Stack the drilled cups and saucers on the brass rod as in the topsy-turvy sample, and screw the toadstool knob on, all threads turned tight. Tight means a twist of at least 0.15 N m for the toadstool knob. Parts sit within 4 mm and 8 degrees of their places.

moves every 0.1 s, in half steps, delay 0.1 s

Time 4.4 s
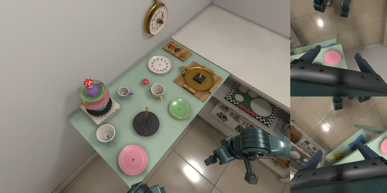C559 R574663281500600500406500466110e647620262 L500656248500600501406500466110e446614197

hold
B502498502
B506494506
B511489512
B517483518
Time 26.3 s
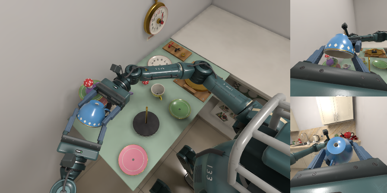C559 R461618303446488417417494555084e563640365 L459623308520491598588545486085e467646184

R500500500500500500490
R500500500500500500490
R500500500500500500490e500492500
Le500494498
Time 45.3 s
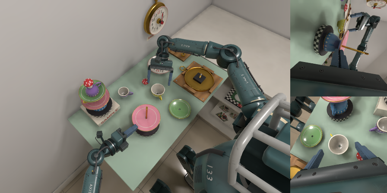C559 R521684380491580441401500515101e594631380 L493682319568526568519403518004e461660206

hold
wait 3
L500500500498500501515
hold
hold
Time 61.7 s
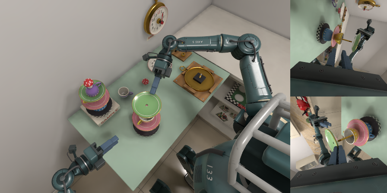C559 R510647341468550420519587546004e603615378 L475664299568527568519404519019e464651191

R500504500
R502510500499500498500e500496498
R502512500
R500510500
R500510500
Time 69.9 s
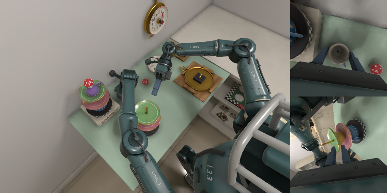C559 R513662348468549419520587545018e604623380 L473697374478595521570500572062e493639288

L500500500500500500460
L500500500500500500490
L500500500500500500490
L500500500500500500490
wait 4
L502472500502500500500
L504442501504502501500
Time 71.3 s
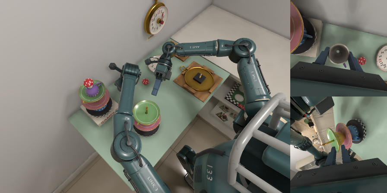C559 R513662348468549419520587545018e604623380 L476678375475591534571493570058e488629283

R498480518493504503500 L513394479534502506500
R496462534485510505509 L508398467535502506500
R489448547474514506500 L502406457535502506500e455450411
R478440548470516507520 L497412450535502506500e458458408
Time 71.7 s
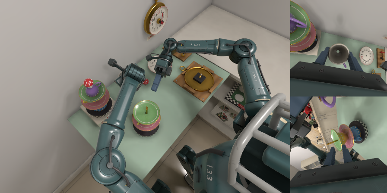C559 R512656353463542417520591537026e605624381 L478655370472578556572479566058e478617268

R466442539467518509500 L491420444535502506500e459472404
R456444529467518509523 L486426439535504506500e462486402
R448452519467518509500 L482434436535504506500e464498399
R440456508467520509522 L476440435535502506500
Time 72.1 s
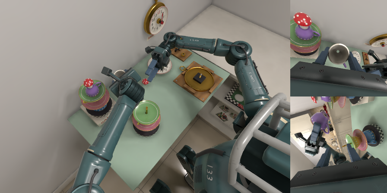C559 R504644361451519415517598512056e603627381 L476638358470559575575466556058e469610248

R433458494467520511500 L470448435535502506500
R430462483467518511518 L467452439535502506500
R426466472467518509500e466520496 L462458442535502506500
R425466462467520509504e470520495 L461466448534502506500
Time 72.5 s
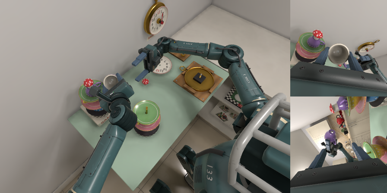C559 R490635359439495421510598486085e597632381 L469627344469535588578456545058e463614227

R426468449467520509500e468526495 L465474459530502505500
R430470446469518509500 L472482471522502503500
R442476449473516508500 L485490486512500503500
R459482457480512506500
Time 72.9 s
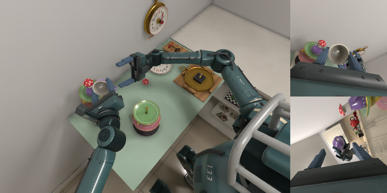C559 R476629350431476432502594465086e590637380 L463622336470518594580451535058e460623213

R479490475489506504500
R494496492
hold
hold
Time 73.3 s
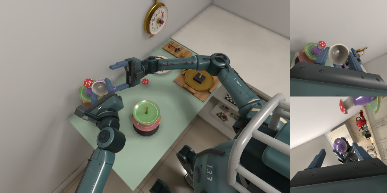C559 R471627344428468438498590456086e586642379 L462622336469516594580451535058e460624212

R491490479500496502500
R479480460500492502500
R468476453500492502500
R464480461
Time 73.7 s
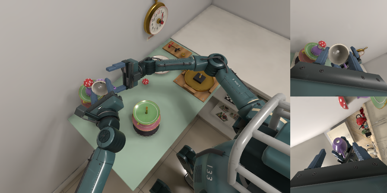C559 R468624339431467436498590456086e583641378 L462622336469516594580451535058e460624212

R468484470 L500500500
R477488476
R489494487
R497498497
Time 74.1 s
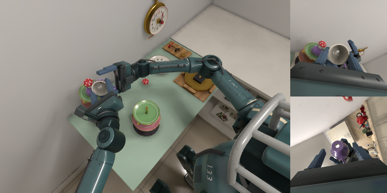C559 R462621333432467435498590456086e575640374 L462622336469516594580451535058e460624212

hold
R500500500500500500460
R500500500500500500460
R500500500500500500460
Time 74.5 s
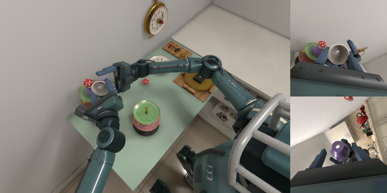C559 R462621333431467435498590456077e575640374 L462622336469516594580451535058e460624212

R500500500500500500460
R500500500500500500460
R500498502500500500460
R500498502500500500490
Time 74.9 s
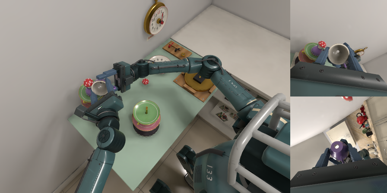C559 R462621332432467435499590456056e575640374 L462622336469516594580451535058e460624212

R500498500500500500490
R500498500500500500490
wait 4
L500502500500500500520
hold
R500500500
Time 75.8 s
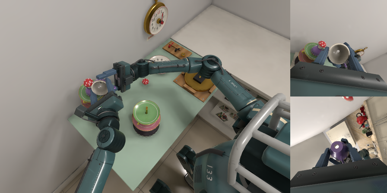C559 R462621333432467435499590456056e575640374 L462622336469516594580451535066e460624212

hold
hold
hold
L503498486
L510494465e506496466
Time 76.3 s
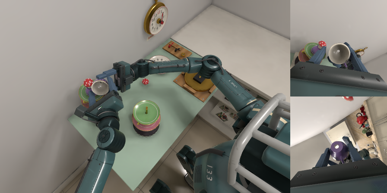C559 R462621333432467435499590456056e575640374 L462622336469516594580451535078e460624212

L516490450e509496453
L519490445e512498449
R500502500503500503500 L520492443
R502502499513498505500 L520492443
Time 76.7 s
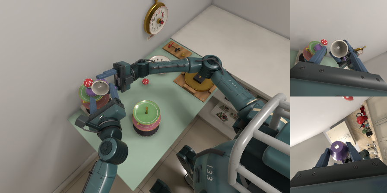C559 R462621333432467435499590456056e575640374 L465620327469516594580451535078e462624204

R505504497525496508500e499474496 L519490445500502500500
R509506496532496512500 L518492449
R511508496534496512500 L514494460
R513510497536496513500 L507496481
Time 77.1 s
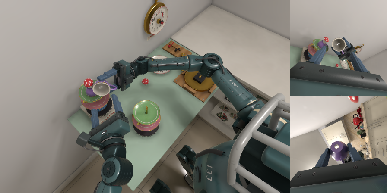C559 R463622332435474429494595471056e574636373 L469618315470516594580451534078e465626193

R515510495536496513500
R518512494536496513500
R520512492536494513500
R523512491536494513500
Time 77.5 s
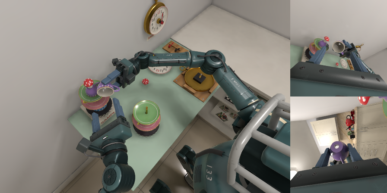C559 R466624331439488422485599496056e575631373 L470618312470516594580451534078e466627190

R525512491536496513500e518470504
R529514492536496513500e519468505
R530514493534494512500e522468503
R529516490534494512500e524474504
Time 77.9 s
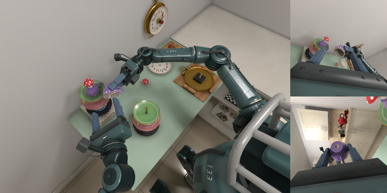C559 R471627329442504419475594522056e579625374 L470618312470516594580451534078e466626190

R531516491536496515500
R532516493536496513500
R534516494536494513500
R535516492536494513500
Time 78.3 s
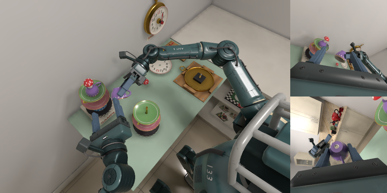C559 R478631328444519420465583544056e584620375 L470618312470516594580451534078e466626190

R534518494536496513500
R534518494536496513500 L500500500
R536518496536494513500
R536518496534494512500
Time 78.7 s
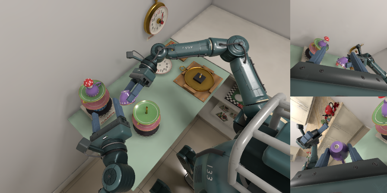C559 R485634326444535425456564563056e592615375 L470618312470516594580451534078e466626190

R536518496534496512500e536468494
R535520498536496513500
R535520500536496513500
R534520502536496513500
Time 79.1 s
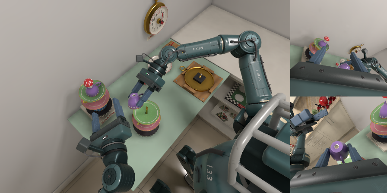C559 R493639326442548434449541575056e599609374 L470618312470516594580451534078e466627190

R533520502536494513500
R532520504534494512500
R528518505532496512500
R523514506526498510500
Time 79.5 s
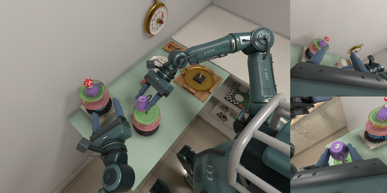C559 R500643326439558446443515581056e607604373 L470618312470516594580451534078e466627190

R516510504519498507500
R508506502
hold
hold
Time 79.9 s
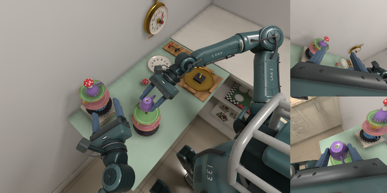C559 R504645327437562454441501581056e611601371 L470618312470516594580451534078e466627190

hold
R500522500499500498500
R500546502497500495500
R500558502e486516509
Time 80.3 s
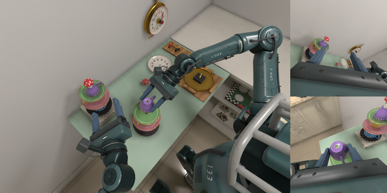C559 R504648327438563453441502581056e611601372 L470618312470516594580451534078e466626190

R500552502e488512507
R500530500e493508504
R500512500e498504501
hold
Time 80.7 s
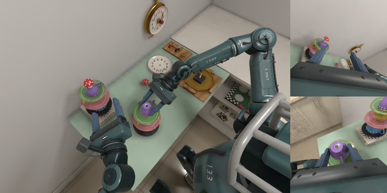C559 R504657328438563453441503581056e608604373 L470618312470516594580451534078e466626190

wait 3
R502500500
R502504500
R502508500
R500510500
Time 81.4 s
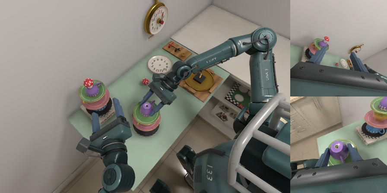C559 R504658328438563453441503581056e608604373 L470618312470516594580451534078e466626190

R500510500
R498510500
R498510500
R500510500
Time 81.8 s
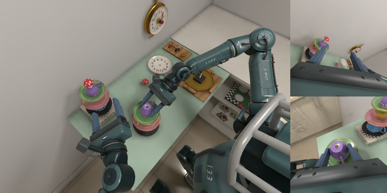C559 R504660328438563453441503581056e608605374 L470618312470516594580451534078e466626190

R502512500
R502512500
R500510500
R500510500
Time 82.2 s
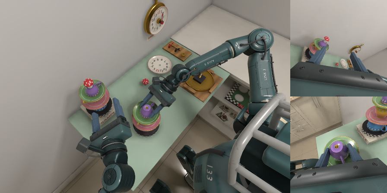C559 R504662328438563453441503581056e607606374 L470618312470516594580451534078e466626190

R500510500
R500510500
R500508500
hold
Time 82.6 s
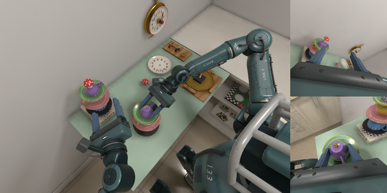C559 R504664328438563453441503581056e607607375 L470618312470516594580451534078e466626190

hold
R500500500
hold
hold
hold
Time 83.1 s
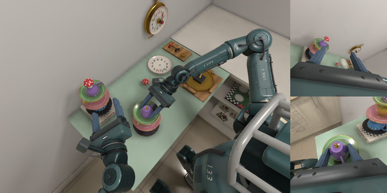C559 R504664328438563453441503581056e607607375 L470618312470516594580451534078e466627190

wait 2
R502500499500500500518
hold
R500500500
hold
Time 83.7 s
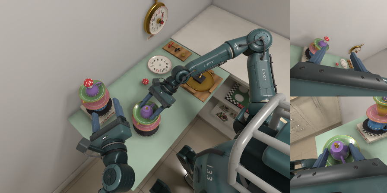C559 R504664328438563453441503581070e607607375 L470618312470516594580451534078e466627190

hold
hold
R514486511 L473500492
R529472523 L446498483
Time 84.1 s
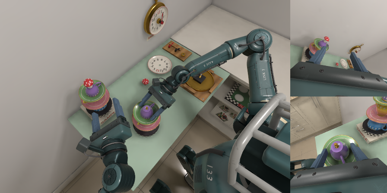C559 R504664328438563453441503581074e607607375 L470618312470516594580451534078e466626190

R535468533503496497500 L435498480
R533476541508494494500 L441498482
R522496555515488487500 L462500489
R509514564522484485497
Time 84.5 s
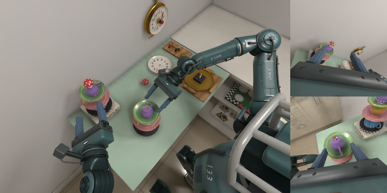C559 R511658336442566453439502579074e616608375 L457618308470516594580451534078e468630185

R499528572525482481500
R496534579525482481495
R492538584525482481500e451498497 L500500500
R491542588525482481500e446500495
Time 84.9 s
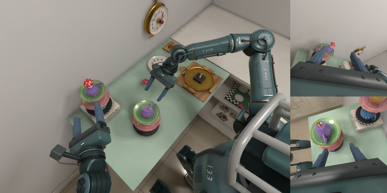C559 R511664351457581459429497570068e611608375 L456618308470516594580451534078e468631185

R489542590527482482500e442504494
R487544589525482481495e437512495
R484544585525482481500e435524497
R484544583527482482500e437532497
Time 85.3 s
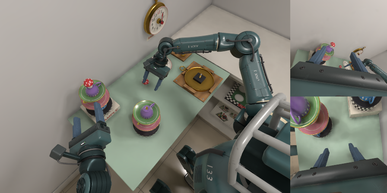C559 R509673371474592471419496559063e598610375 L456618308470516594580451534078e468631185

R484542576526482484500e436528491
R486540569525482483500
R487536556525482483500
R489532547525484483500
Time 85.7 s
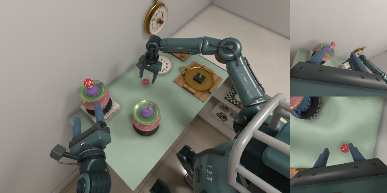C559 R505682386490598486411497546063e584616373 L456618308470516594580451534078e468631185

R492524533522486487500e463522489
R497516522517490490500e477518494
R498508510510494494500
hold
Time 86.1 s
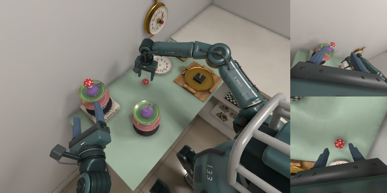C559 R504686392500600499407500537063e576620370 L456618308470516594580451534078e468630185

R500500500
hold
R500502500
R500520502
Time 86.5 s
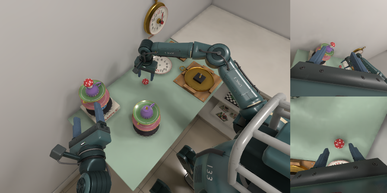C559 R504687392500600500407500537063e575620370 L456618308470516594580451534078e468631185

R501542506
R503552507
R501550504
R500540502
